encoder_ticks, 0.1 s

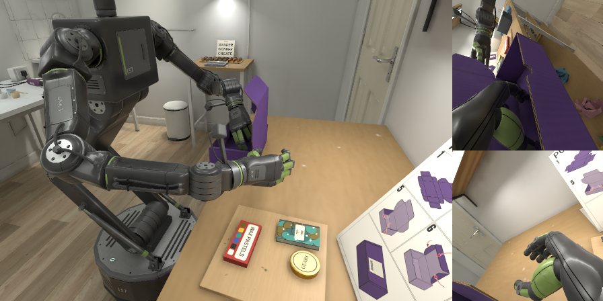R joints 35 45 -35 71 134 -40 -3, 591 -216 908, 5 98 -21, 100 -5 3, 47, tips 15 16 124, 21 78 126, 4 78 125, -12 79 121, -27 81 109. L joints 38 28 -55 105 45 -57 -32, 479 17 797, 43 2 -90, -14 99 -5, 81, tips 13 3 124, 22 -93 126, 6 -95 125, -10 -40 66, -21 -39 59. Torso joints 383. Base. Camera 636 -812 1241, -24 84 -48, 97 26 -1
2445,2556,1653,2858,3571,1587,2009,47,15,16,124,21,78,126,4,78,125,-12,79,121,-27,81,109,2485,2370,1419,3240,2557,1402,1685,81,13,3,124,22,-93,126,6,-95,125,-10,-40,66,-21,-39,59,383,0,0,2048

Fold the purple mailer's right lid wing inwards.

2433,2554,1669,2871,3571,1595,1986,47,15,15,124,21,79,126,4,79,125,-12,79,121,-28,81,109,2479,2368,1412,3224,2555,1407,1679,79,17,-1,125,26,-95,126,6,-95,125,-10,-40,66,-21,-39,59,382,0,0,2048
